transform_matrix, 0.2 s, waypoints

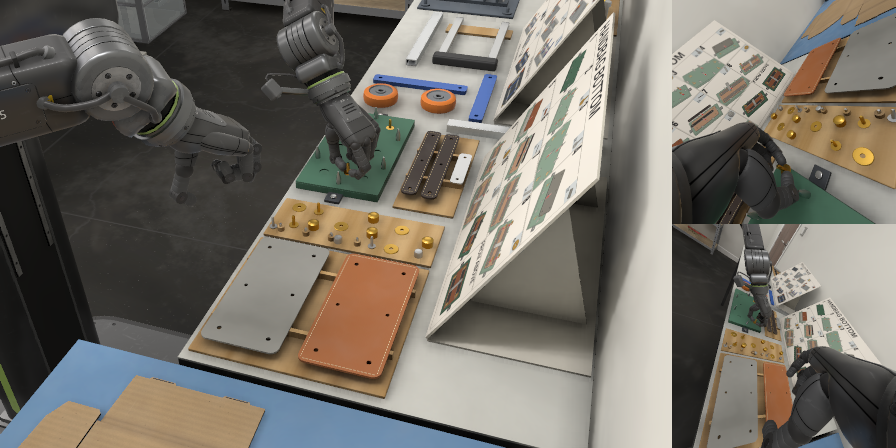R 457 -207 206, 0 1 -100, 57 82 0, 39, tips 12 4 96, 13 75 97, 5 37 62, -8 34 55, -18 33 50. L 500 98 41, 0 0 -100, -88 48 0, 3, tips 14 -28 90, 15 -50 91, 5 -37 55, -8 -35 49, -18 -34 45. Base. Camera 794 -787 663, -27 75 -61, 95 32 -2
right matrix: -0.818 0.575 -0.001 0.457 0.575 0.818 0.005 -0.207 0.004 0.004 -1.000 0.206; gripper: 0.039; thumb: 0.012 0.004 0.096; index: 0.013 0.075 0.097; middle: 0.005 0.037 0.062; ring: -0.008 0.034 0.055; little: -0.018 0.033 0.050
left matrix: -0.484 -0.875 0.002 0.500 -0.875 0.484 -0.001 0.098 0.000 -0.002 -1.000 0.041; gripper: 0.003; thumb: 0.014 -0.028 0.090; index: 0.015 -0.050 0.091; middle: 0.005 -0.037 0.055; ring: -0.008 -0.035 0.049; little: -0.018 -0.034 0.045
base: 0.000 0.000 0.000

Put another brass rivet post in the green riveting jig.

right matrix: -0.818 0.575 0.000 0.457 0.575 0.818 0.005 -0.207 0.003 0.004 -1.000 0.206; middle: 0.005 0.037 0.063; little: -0.018 0.033 0.049
left matrix: -0.469 -0.883 0.001 0.492 -0.883 0.469 0.000 0.131 0.000 -0.001 -1.000 0.041; gripper: 0.000; thumb: 0.014 -0.031 0.089; index: 0.016 -0.048 0.089; little: -0.018 -0.035 0.045
